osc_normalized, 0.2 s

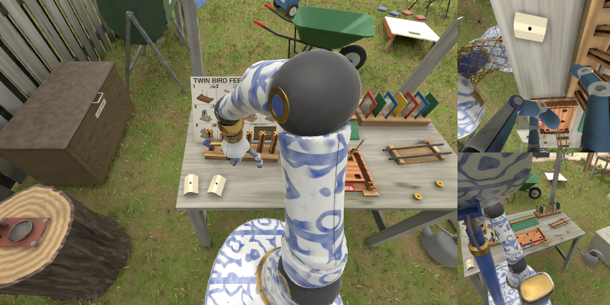R 413 115 968, -4 -15 -99, 80 -60 5, 99, tips 0 27 100, 63 36 146, -63 36 146. Base. Head 0 54. Camera 13 151 1593, 59 0 -81, 0 -100 0

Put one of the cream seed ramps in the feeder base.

[0.012, 0.207, -0.172, -0.052, -0.072, -0.490, -0.39, 0.000, -0.003, -0.006, 0.000, 0.000, 0.000, 0.000, 0.000, 0.000, 0.000, 0.000, 0.000, 0.000, 0.000]
